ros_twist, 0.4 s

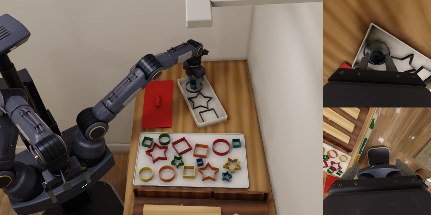R 376 7 311, 0 0 -100, 0 -100 0, 110. L -17 782 40, 0 0 -100, 99 14 0, 45. Base. Camera 1091 2 1358, -60 31 -74, 53 84 -8

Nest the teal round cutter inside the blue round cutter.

right_twist: {linear: {x: 0.000, y: 0.000, z: 0.000}, angular: {x: 0.00, y: 0.00, z: 0.00}}
right_gripper: {position: 0.110}
left_twist: {linear: {x: 0.000, y: -0.001, z: -0.023}, angular: {x: 0.00, y: 0.00, z: 0.00}}
left_gripper: {position: 0.040}
cmd_vel: {linear: {x: 0.000, y: 0.000}, angular: {z: 0.000}}
